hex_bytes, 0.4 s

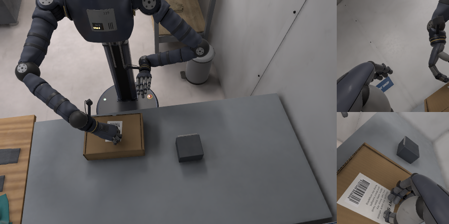R -246 1092 479, -1 100 0, 100 1 -3, 20, tips 15 29 124, 21 64 125, 4 64 125, -13 64 122, -28 66 109. L -109 1021 678, 7 42 -90, 5 90 42, 96, tips 15 12 123, 21 -105 124, 4 -107 125, -12 -107 122, -28 -104 102. Base. Camera 1196, 2 87 49, 100 -3 0

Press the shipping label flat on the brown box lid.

7F57B27EA78B802801DC880080D7FA8007F4801800800800800800800800800800800800800800800800000800800800800800800800800800800800800800800800800800800
